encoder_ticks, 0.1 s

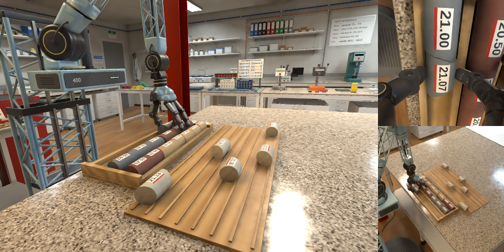R joints -26 37 -2 141 21 -3 5, 441 158 53, 9 0 -100, 100 -2 9, 39, tips 0 -32 175, 30 96 176, 0 30 178, -30 97 175. Torso joints 673. Base. Camera 931 -636 301, -41 87 -27, 91 42 -3
1753,2464,2023,3658,2282,2019,2103,39,0,-32,175,30,96,176,0,30,178,-30,97,175,673,0,0,2048

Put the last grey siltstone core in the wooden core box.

1753,2464,2024,3657,2282,2021,2102,40,0,-33,175,30,96,174,0,30,177,-30,96,175,673,0,0,2048
